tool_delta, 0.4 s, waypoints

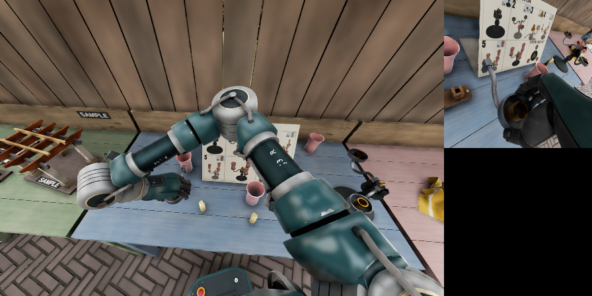R -163 466 222, 0 100 5, 86 -3 50, 57, tips 15 13 124, 22 85 126, 3 86 125, -13 79 121, -27 80 109. Base. Camera 661, 0 74 68, 100 0 0

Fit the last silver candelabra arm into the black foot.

R500501499500500501485t506546484i499471494m501481496r500499500l500500500 B449424458
